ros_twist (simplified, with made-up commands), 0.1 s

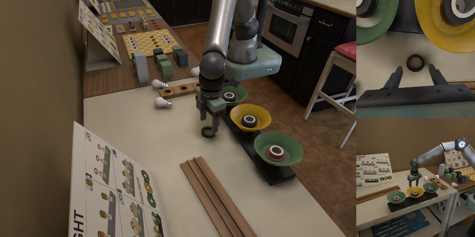R 497 -386 872, 0 1 -100, 99 17 0, 63. Base. Camera 1055 -657 1424, -73 21 -65, 30 95 -3

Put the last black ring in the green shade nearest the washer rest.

twist: {linear: {x: 0.003, y: 0.002, z: -0.098}, angular: {x: -0.01, y: 0.00, z: -0.03}}
gripper: {position: 0.063}
cmd_vel: {linear: {x: 0.000, y: 0.000}, angular: {z: 0.00}}
